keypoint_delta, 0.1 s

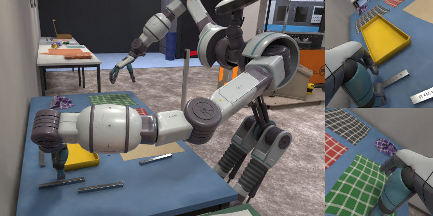R -243 444 1812, 0 100 0, -93 0 -37, 119, tips 21 -14 152, 30 130 154, 6 130 155. L -326 537 826, 0 100 1, 36 1 -93, 13, tips 24 -34 133, 26 -80 135, 8 -54 92. Base. Camera 1433, 1 33 94, 100 -4 0

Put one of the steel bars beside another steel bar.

R500500500t500500500i500500500 L500503500502500496498500504t500500500i499498500m500500500 B500500500
